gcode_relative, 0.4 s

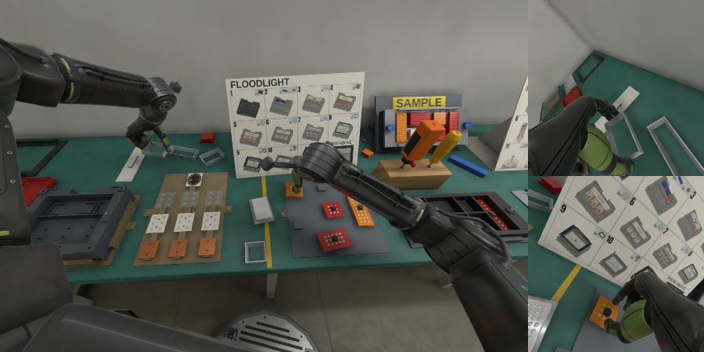R 497 3 37, 0 0 -100, 99 15 0, 14, tips 15 26 124, 15 67 125, 6 43 74, -10 41 66, -22 40 59. L 531 477 73, 0 0 -100, 0 -100 0, 74, tips 15 -3 125, 24 -92 126, 6 -92 125, -10 -43 56, -22 -42 51. Base. Head 12 48. Camera 100 18 507, 65 14 -75, 21 -98 0

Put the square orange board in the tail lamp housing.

T1 G91 G1 X0.3 Y3.0 Z-9.7 A0.0 B0.0 C0.0 S5.2
T1 M100 (thumb) 0.3 6.5 -1.4
T1 M100 (index) 0.5 -6.0 -1.9
T1 M100 (middle) 0.1 -0.4 -1.2
T1 M100 (little) 1.0 -0.1 -0.9
T2 G91 G1 X0.0 Y0.0 Z0.0 A0.0 B0.0 C0.0 S59.9
T2 M100 (index) -0.9 0.2 -0.2
